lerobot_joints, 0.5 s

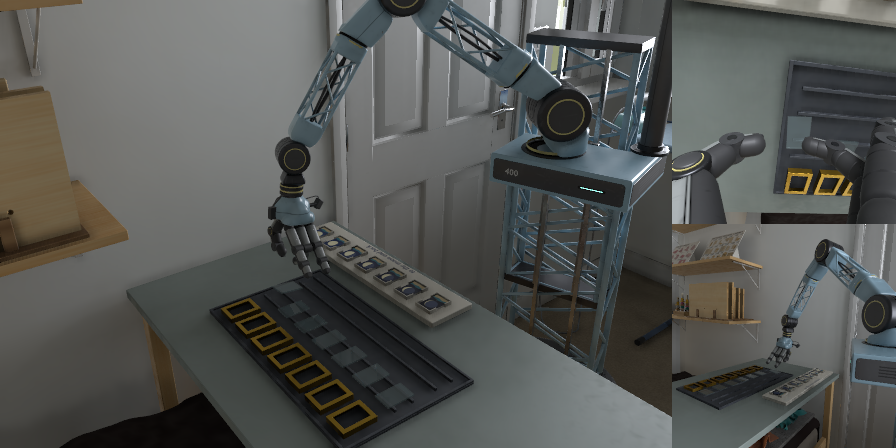R joints 52 49 12 100 -7 26 -116, 595 -462 75, 14 0 -99, 21 98 3, 43, tips 0 -35 158, 30 119 162, 0 32 160, -30 125 157. Torso joints 578. Base. Camera 1634 594 882, -68 -59 -43, -64 77 -3
{"j1.pos": 51.6, "j2.pos": 48.8, "j3.pos": 11.7, "j4.pos": 100.2, "j5.pos": -6.8, "j6.pos": 26.1, "j7.pos": -116.0, "grip.pos": 28, "thumb_x.pos": 0.0, "thumb_y.pos": -34.6, "thumb_z.pos": 157.8, "index_x.pos": 30.3, "index_y.pos": 119.4, "index_z.pos": 161.7, "middle_x.pos": 0.0, "middle_y.pos": 32.0, "middle_z.pos": 160.0, "ring_x.pos": -30.3, "ring_y.pos": 124.6, "ring_z.pos": 157.1, "t1.pos": 577.6, "forward.pos": 0.0, "left.pos": 0.0, "turn_left.pos": 0.0}

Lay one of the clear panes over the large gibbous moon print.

{"j1.pos": 47.1, "j2.pos": 52.3, "j3.pos": 10.3, "j4.pos": 97.7, "j5.pos": -5.4, "j6.pos": 23.1, "j7.pos": -114.7, "grip.pos": 28, "thumb_x.pos": 0.0, "thumb_y.pos": -34.6, "thumb_z.pos": 158.0, "index_x.pos": 30.3, "index_y.pos": 120.8, "index_z.pos": 160.0, "middle_x.pos": 0.0, "middle_y.pos": 32.2, "middle_z.pos": 159.9, "ring_x.pos": -30.3, "ring_y.pos": 125.0, "ring_z.pos": 156.9, "t1.pos": 577.9, "forward.pos": 0.0, "left.pos": 0.0, "turn_left.pos": 0.0}
